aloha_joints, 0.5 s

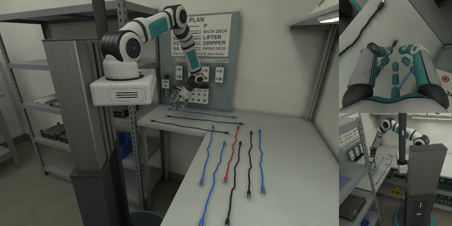R joints -53 64 84 42 54 -32, 278 514 97, -55 18 -82, 55 82 -18, 32, tips 0 -24 146, 23 -8 146, 14 19 146, -14 19 146, -23 -7 146. Torso joints 895. Base. Camera 224 -713 530, 1 93 -37, 100 -2 -2
[-0.921, 1.111, 1.459, 0.737, 0.941, -0.563, 0.20, 0.000, -0.024, 0.146, 0.023, -0.008, 0.146, 0.014, 0.019, 0.146, -0.014, 0.019, 0.146, -0.023, -0.007, 0.146, 0.895, 0.000, 0.000, 0.000]

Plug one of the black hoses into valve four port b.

[-1.016, 1.207, 1.444, 0.791, 0.808, -0.574, 0.21, 0.000, -0.025, 0.147, 0.023, -0.008, 0.147, 0.014, 0.020, 0.147, -0.014, 0.020, 0.147, -0.023, -0.007, 0.147, 0.895, 0.000, 0.000, 0.000]
